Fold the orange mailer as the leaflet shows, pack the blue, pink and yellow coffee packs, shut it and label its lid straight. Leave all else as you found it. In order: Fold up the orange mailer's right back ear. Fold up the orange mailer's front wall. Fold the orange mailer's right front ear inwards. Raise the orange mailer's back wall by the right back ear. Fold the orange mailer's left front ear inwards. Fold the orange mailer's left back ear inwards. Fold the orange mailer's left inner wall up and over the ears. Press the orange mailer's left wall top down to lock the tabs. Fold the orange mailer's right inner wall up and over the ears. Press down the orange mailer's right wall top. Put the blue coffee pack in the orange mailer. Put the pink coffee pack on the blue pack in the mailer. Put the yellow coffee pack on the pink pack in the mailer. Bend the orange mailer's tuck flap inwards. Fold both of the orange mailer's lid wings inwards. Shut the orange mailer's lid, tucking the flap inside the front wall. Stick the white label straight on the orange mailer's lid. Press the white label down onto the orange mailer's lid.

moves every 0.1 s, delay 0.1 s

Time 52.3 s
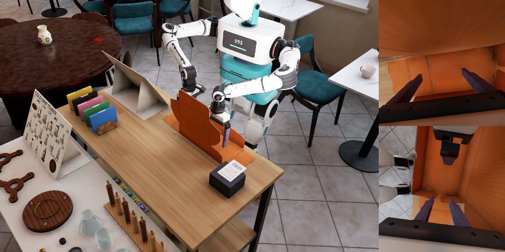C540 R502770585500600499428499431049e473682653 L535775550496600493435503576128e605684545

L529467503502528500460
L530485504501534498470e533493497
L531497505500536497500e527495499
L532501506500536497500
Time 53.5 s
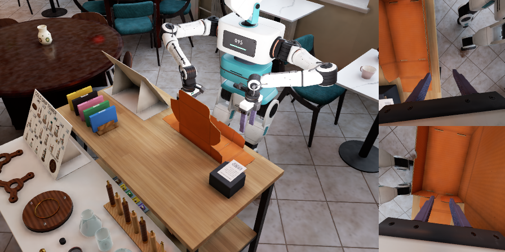C540 R502770585500600499427499431049e473682653 L575766557499600500571501570070e647680545

L506529498
L503521499500501499500
L501512499
L500506499
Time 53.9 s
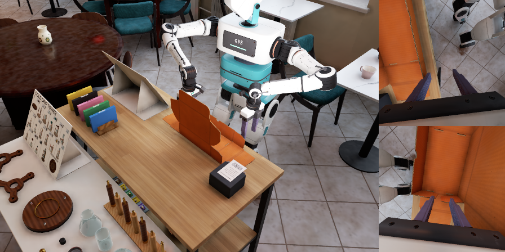C540 R502770585500600499427499431049e473682653 L578776557500600500575500566070e648684544

hold
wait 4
L499501498
L498502498
hold
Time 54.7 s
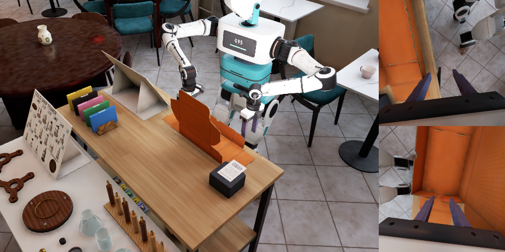C540 R502770585500600499427499431049e473682653 L578777557500600500575500567070e648685544

L499501499
hold
L497501497
L486501489
L473501482500499500500
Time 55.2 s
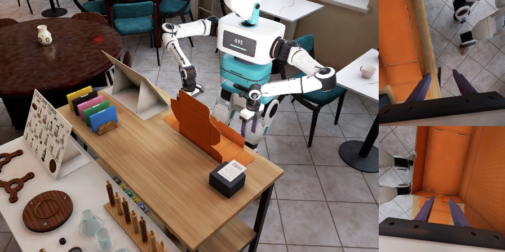C540 R502770585500600499427499431049e473682653 L578777557500600500575500567070e647685544

L465501485e468496494
L463501494e462495496
R500512502 L464501508
L467501519
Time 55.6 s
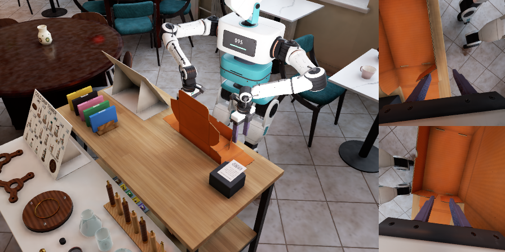C540 R502770585500600498427499431049e473682653 L564777552500600500574500567070e634684542

L470500525
L474501526
L484501517
hold
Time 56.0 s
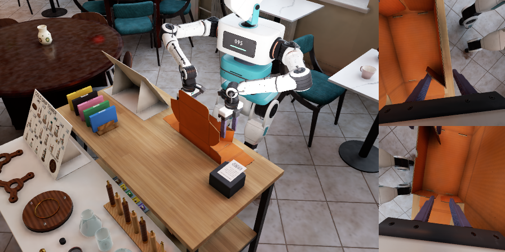C540 R502770585500600498427499431049e473682653 L552777562500600500574500567070e619684542

hold
L500501499501500501460
L500501499500500500460
L500501499500500500460
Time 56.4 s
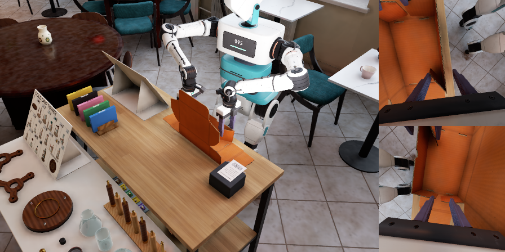C540 R502770585500600499427499431049e473682653 L550777563499600500574500567070e618684542

hold
L500501500500500500460
L500501500500500499469
hold
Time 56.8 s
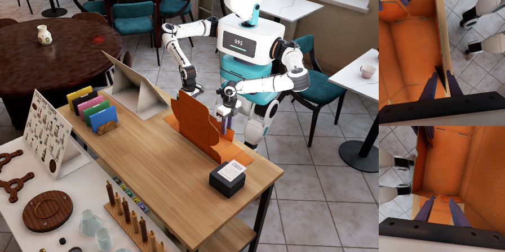C540 R502770585500600499427499431049e473682653 L550777563499600500574501567029e618684542

hold
L501501499501501499525
hold
L501501500
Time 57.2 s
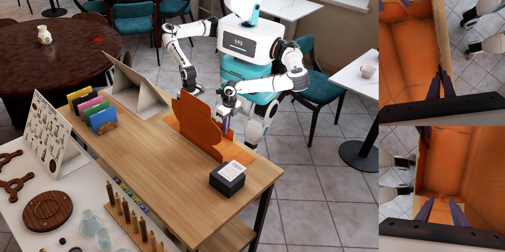C540 R502770586500600499428499431049e473682653 L550777563499600499574501567010e618684542

hold
hold
hold
L499497499500500500500
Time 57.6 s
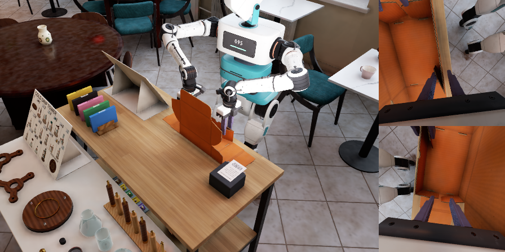C540 R502770585500600499428499431050e473682653 L550777563500600500574500567035e618685542

L499478499
L500460496501500501465e512479501
L506468479504500505500
L511487461507500509500
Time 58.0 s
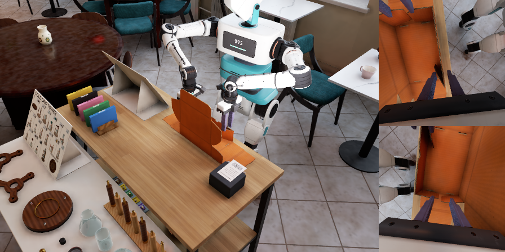C540 R502770586500600499428499431050e473682652 L550766562497600501574501567035e625679542

L513497453508500511500
L511498452508501512500
L503499457508501513500
L495501463508501514500
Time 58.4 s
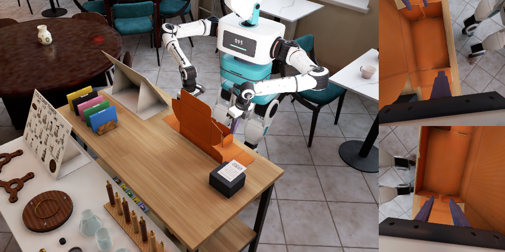C540 R502770586500600499428499431050e473682653 L556763544483598512574505567000e640684543

L487502468509502515500
L482502472509502516500e498513500
L479503474508502516500
L477503475508502514500
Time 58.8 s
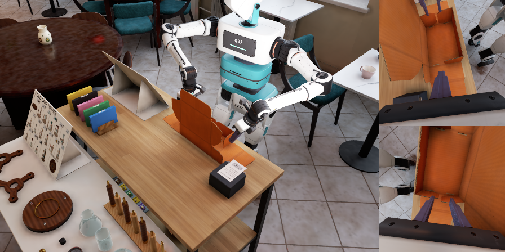C540 R502770586500600499428499431050e473682653 L551764530462589526574512566000e644690543

L473503473505501509500
L469503473
L469509477
L472517483
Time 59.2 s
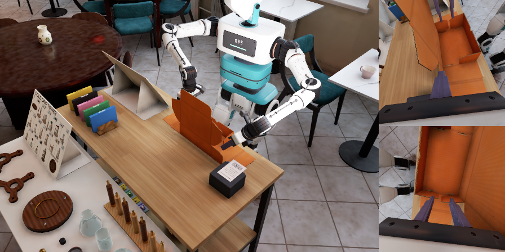C540 R502770586500600499428499431050e473682653 L540764519451580534573517566000e631697542

L481528494e473512503
L492535505e493512503
L509525514497499501500e527506499
L523510521496499504500e554497498
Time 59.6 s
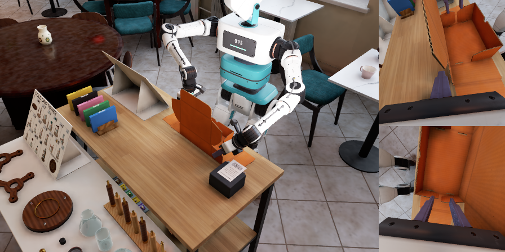C540 R502770586500600499428499431050e473682653 L532775517451580534573517566000e618703543

L523502528493499505500
L514501534490499505500
L500501536488499504500
L491501531486497502500
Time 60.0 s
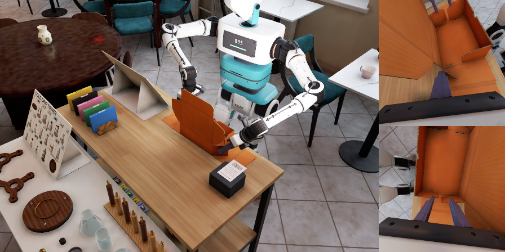C540 R502770585500600499428499431049e473682653 L539777528444580523570530565000e641700543

L485501524485496500500
L481500518486496499500e485483496
L479501513486495498500e474485495
L479501507486494497500
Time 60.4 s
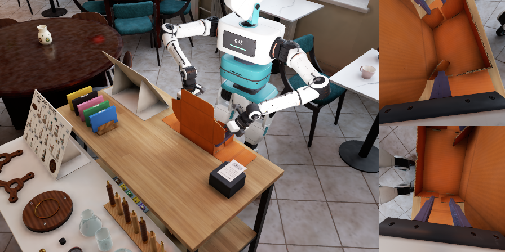C540 R502770586500600499428499431050e473682653 L534778539443582502566545560000e642694543

L480500502486493498500
L481500498486492498500
L486500497490494499500
hold
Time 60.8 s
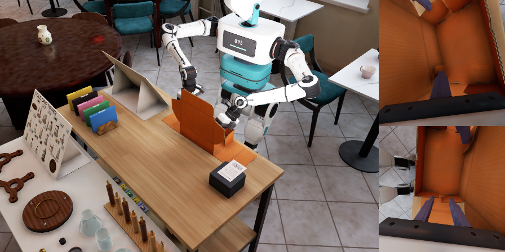C540 R502770585500600499428499431050e473682653 L526778541447582478562555556000e630694541

L510500496503499496500
L527501494509500490500
L532501488511500488500
L526501483510500489500
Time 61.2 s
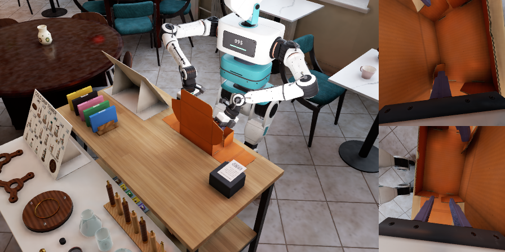C540 R502770585500600499427499431050e473682653 L530777540453586479564549558000e630691541

L518501482508500491500
L512501486506500494500
L507500491504500497500
L503501495502500498500
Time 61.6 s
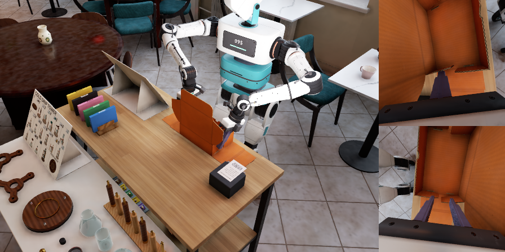C540 R502770585500600499427499431049e473682653 L540777533465593490570533564000e633688542

hold
hold
hold
hold
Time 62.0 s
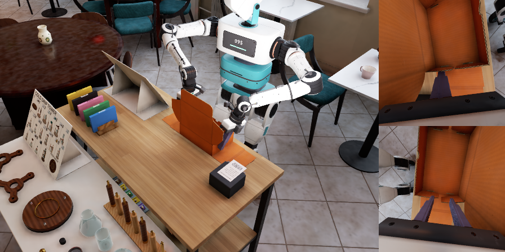C540 R502770585500600499427499431049e473682653 L540777533466594491570531564000e633688542

L512500491502486498540e505494501
L523500482505472497540e508493501
L527500479507467496540
L527501479507467496539
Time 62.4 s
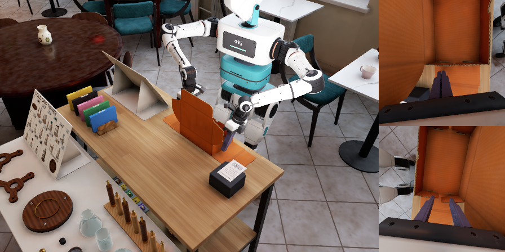C540 R502770585500600499427499431050e473682653 L545777529471595488556527578013e635687542

L528502480506467496500
L527501480506468496500
L527501481506468496500e504496501
L528501481507467495500
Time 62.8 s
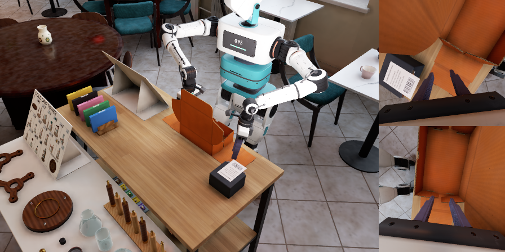C540 R502770585500600499427499431049e473682653 L557777520483597486512516598052e639686542

L527500481507467495500
L527500482506468496500
L526501482506468496500
L525504483506469496500
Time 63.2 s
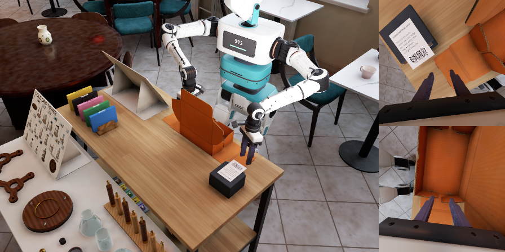C540 R502770585500600499427499431049e473682653 L570777512495599490463507593052e640686543

L519517487504476497500e493505498
L512530491503485498500
L505526495501493499500
L501514497
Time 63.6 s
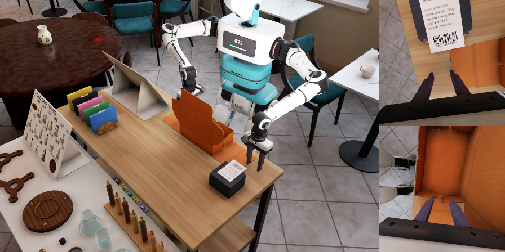C540 R502770585500600499427499431049e473682653 L579785506502600498432503573052e638690542

L500507499
L499506500
hold
hold
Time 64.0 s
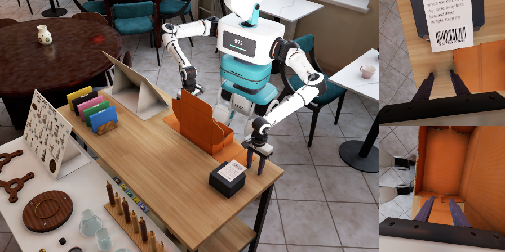C540 R502770585500600499427499431050e473682653 L579788506502600497431504572052e638691542

L498502502
L496501505
L495501507
L494501506
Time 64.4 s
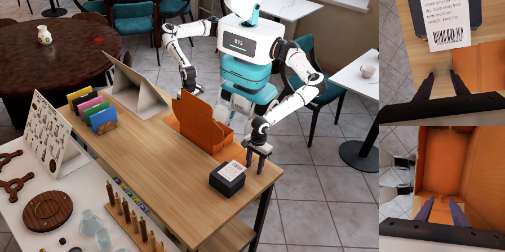C540 R502770585500600499427499431050e473682653 L578788507502600497431504572052e638691542

L495499504
L495495504501500500500
L495490503
L494485504
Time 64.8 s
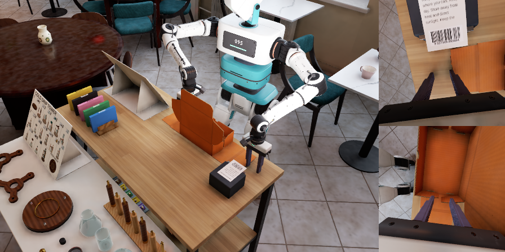C540 R502770585500600499427499431049e473682653 L578786508503600496431505572051e637690542

L492480506
L491478507
L489478509503500502500e501488501
L487480511504500504500
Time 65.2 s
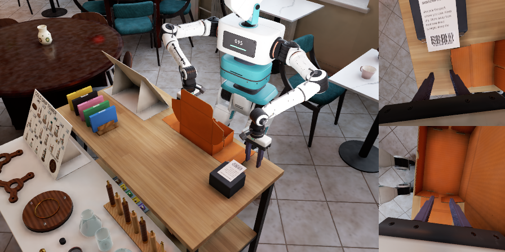C540 R502770585500600499427499431049e473682653 L577778510503600497431505572051e639687542

L485485513506500506500
L485491514507500507500
L484497514509500508500
L483504515510501510500
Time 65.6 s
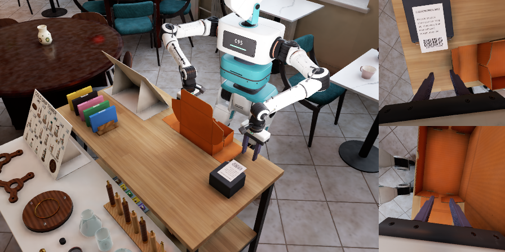C540 R502770585500600499427499431050e473682653 L571771515495600505431493572051e640685543

L486515512511500511500
L491522508511500510500
L495520505508500508500
L495512504504500505500
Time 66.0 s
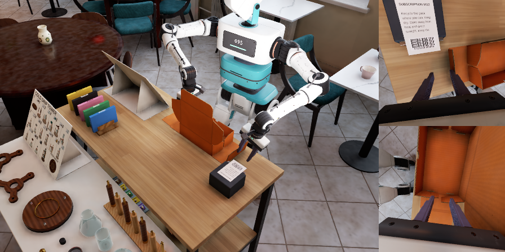C540 R502770585500600499427499431049e473682653 L567777520481596520434472570051e641690543

L491495508500500500500
L485478513495500495500
L480471519491500491500e484476498
L476472523489500490500e475473498
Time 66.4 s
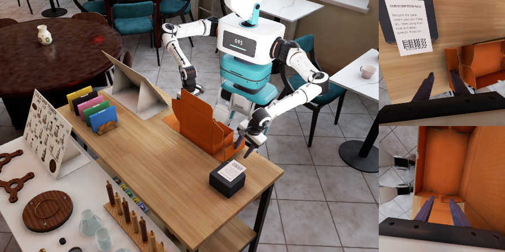C540 R502770585500600499427499431050e473682653 L562771525485598515432478571051e639687542

L473477527489500490500e466476499
L470483530490500490500e461480501
L469492531493500493500e459487502
L471502529496500496500e464494503
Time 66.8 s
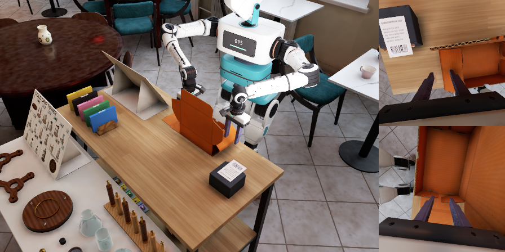C540 R502770585500600499427499431050e473682653 L551764536497600502431497572052e628679542

L478512522e471500503
L486520513500501499500e480506502
L494524505
L499525500501500500486
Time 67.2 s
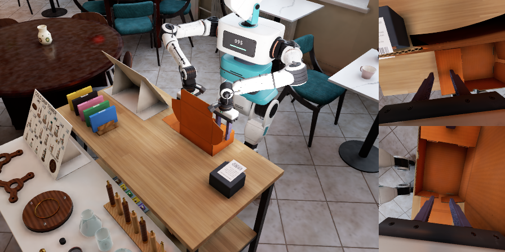C540 R502770585500600499427499431049e473682653 L543769545500600499431501572052e615679544

L500523499
L499521500500500500485
L499520499
L501521498
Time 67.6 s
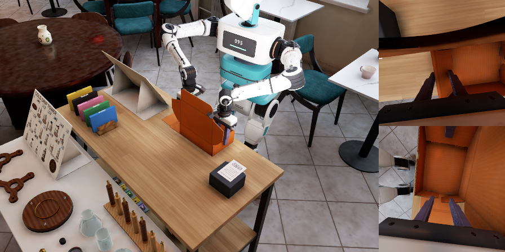C540 R502770585500600499427499431049e473682653 L543778545500600500431500572037e613684543

L501521498
L501518498500500500487
L502511496
L503508495500500500490
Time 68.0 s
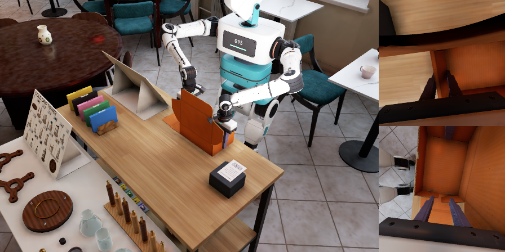C540 R502770585500600498427499431050e473682653 L543784545499600500431499572028e612688543

L504508494499500499490
L505507494499500498490
L504506494498500498490
L503506495498500498490
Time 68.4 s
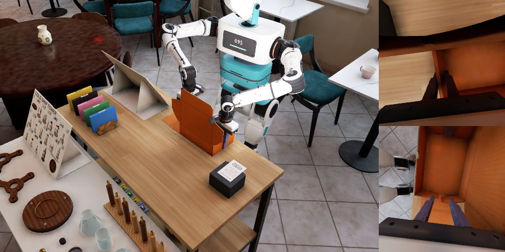C540 R502770585500600498427499431050e473682653 L544784544498600501431498572018e614688543

L502505496498500498491
L501504498499500499493
L500503499499500499495
hold
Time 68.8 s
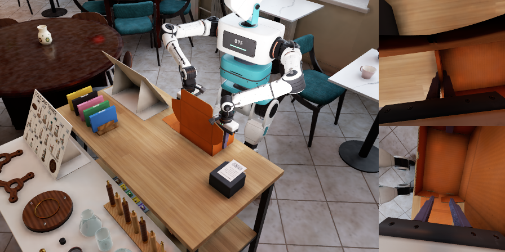C540 R502770585500600499427499431050e473682653 L545784543500600500431500572009e614688543

hold
R499497501499501499500
R503485498496503497495 L499503499500500500505
R518483488487509493500e491493515
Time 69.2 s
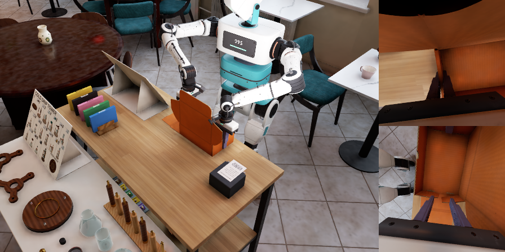C540 R502767585502600496426499433051e472681655 L545784543500600499431500572009e614688543

R534489479479515490500e489497518
R540493475476517488500e490503516
R542493474475517487500
R543495473476516488495
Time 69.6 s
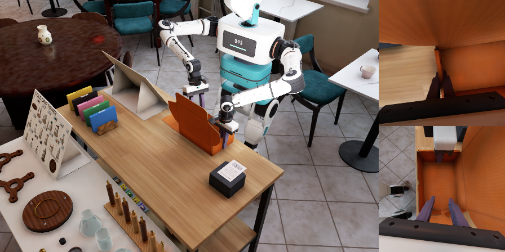C540 R519763575512591460411492455045e468682661 L545784543500600499431500572009e614688543

R545496471479514489500
R548497468481512490495
R549499467482512490500
R549500466483512491495
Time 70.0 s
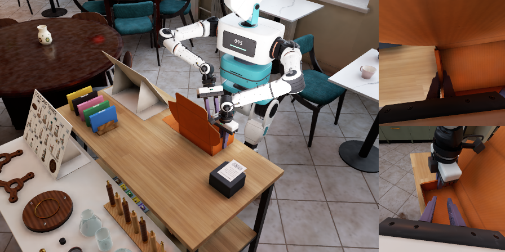C540 R537762564514576436404495473035e471690656 L545784543500600499431500573009e614688543

R545500467484511492500e530548473
R531504476489507495495e524531481 L499506499
R515509486e514516490 L499510499
R504513494499500500495e507512497 L498514499
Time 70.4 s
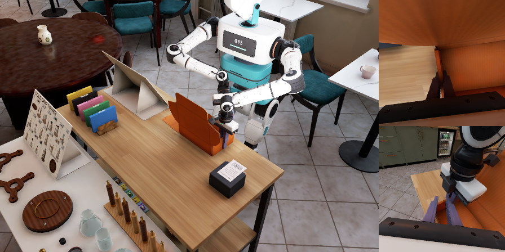C540 R553762552512561422401500486025e482708645 L545784543500600499431500573009e613688543

R500514498 L498517499
R497513500500500500495 L499519499
R496512502 L499520499
R494516503501500501495
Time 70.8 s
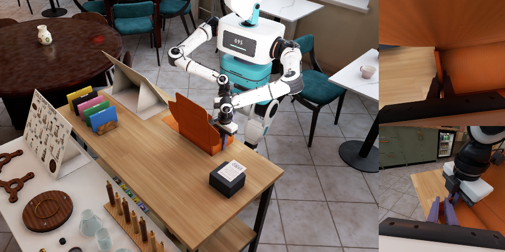C540 R554766552512560421401500485015e483712644 L544787543499600499431501572009e613689543

R493520504 L501513500501501499521
R493521504504501501497e499506503 L501507500e499499500
Re501502499 L501500500e500496499
R491521503506502501497 L501499500e501497500
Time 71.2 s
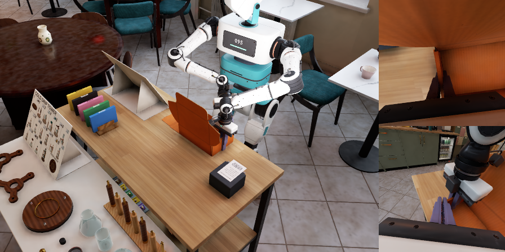C540 R555766552514557419401501484004e483714646 L544787543499600499431501573009e612689543

hold
L499499499501500500500
hold
R496519503
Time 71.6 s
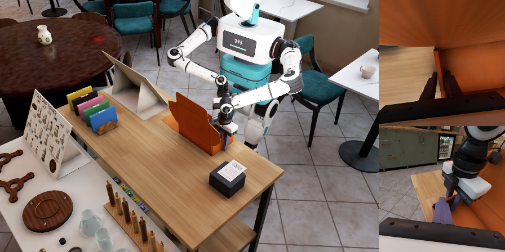C540 R553767552513557419401501484000e482714646 L544787543500600500431500573030e612688543

hold
hold
hold
hold
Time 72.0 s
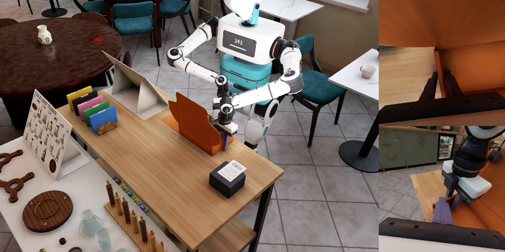C540 R553767552513557419401501484000e482714646 L544787543500600500431500573030e612688543

hold
hold
R499508501 L499500499500500500495
R501499499 L499499500
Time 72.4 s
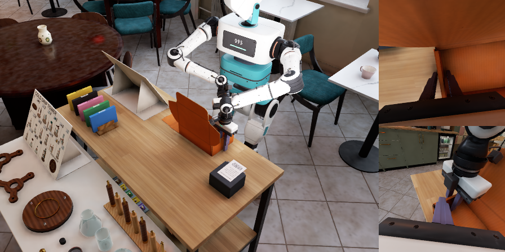C540 R553767552513558419401501485000e482714646 L544787543500600500431500573030e612688543

R501490499
R496482503 L500499500
R481479515501501501500e483481512 L500499500500500500495
R466482525503503500500e473477524 L501500500
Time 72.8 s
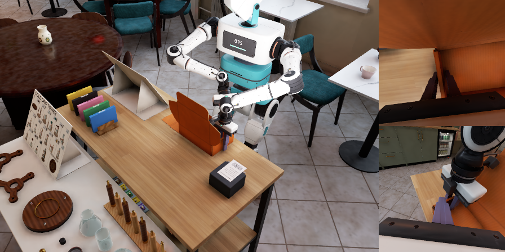C540 R552761553512561422401501485000e482710645 L544786543500600500431500573020e612688543

R460490530511511496500e476477523 L503500498500500500495
R460497533518519493540e485478515 L507501494
R462500534521522492540 L513501490500501500495
R462501535522522492540 L517501487500502500500
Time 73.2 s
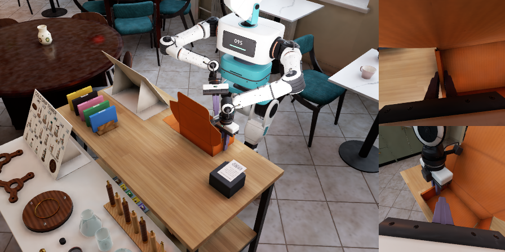C540 R535757567502574433401508506000e472700654 L546786541500600500432500573010e614688543

R462501536522523492540 L518500486500503500497
R463500536522523493540 L517500486
R467500534521521493522e493488511 L514500488500502500500
R472500530518518494500e494488509 L509500492
